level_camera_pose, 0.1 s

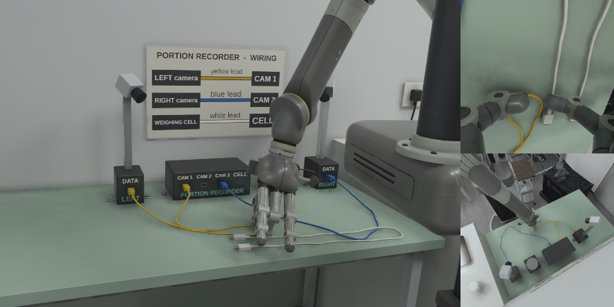R 84 416 929, -22 96 -17, 15 -14 -98, 21, tips 0 -22 157, 30 125 157, 0 22 160, -30 125 157. Camera 1225, 1 25 97, 100 -4 0
R521604482478596483515486402021t500500500i500500500m500500500r500500500

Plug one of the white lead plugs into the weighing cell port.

R519604487478596483515486402023t500498501
